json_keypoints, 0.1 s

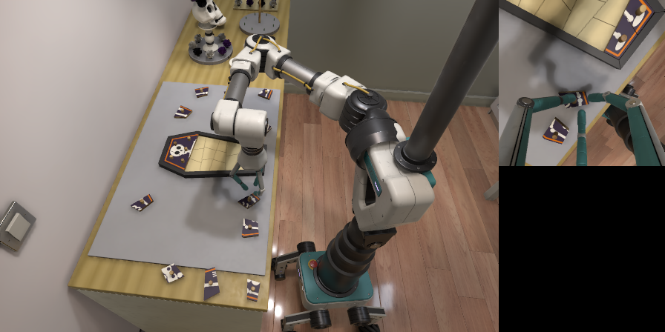R 358 -143 68, 0 0 -100, -99 10 0, 25, tips 0 -19 199, 16 9 200, -17 9 200. Base. Camera 404 399 920, -4 -59 -80, -100 7 -1
{"arm": {"points": [358.4, -142.4, 188.3, 380.4, -145.3, 68.2, 335.2, -140.7, 68.4], "thumb": [0.0, -19.4, 199.4], "index": [16.3, 9.3, 199.7], "middle": [-16.8, 9.3, 199.6]}, "base": [0.0, 0.0, 0.000]}

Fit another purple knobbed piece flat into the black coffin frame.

{"arm": {"points": [368.3, -69.6, 187.7, 389.8, -78.3, 67.8, 347.3, -62.1, 67.6], "thumb": [0.0, -18.6, 199.6], "index": [16.3, 9.4, 199.8], "middle": [-16.7, 9.2, 199.7]}}
